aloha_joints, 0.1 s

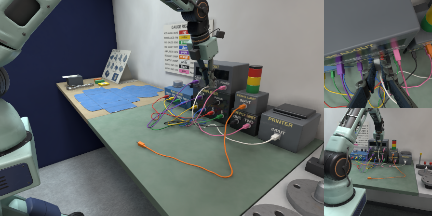R joints 15 39 16 75 -6 43 0, 728 -27 182, 41 8 -91, 1 -100 -8, 15. Torso joints 305. Base. Camera 131 -537 355, 54 77 -35, 81 -58 -3
[0.259, 0.680, 0.285, 1.312, -0.103, 0.747, -0.008, 0.11, 0.305, 0.000, 0.000, 0.000]

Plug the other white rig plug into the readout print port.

[0.252, 0.696, 0.282, 1.286, -0.106, 0.758, -0.007, 0.00, 0.305, 0.000, 0.000, 0.000]
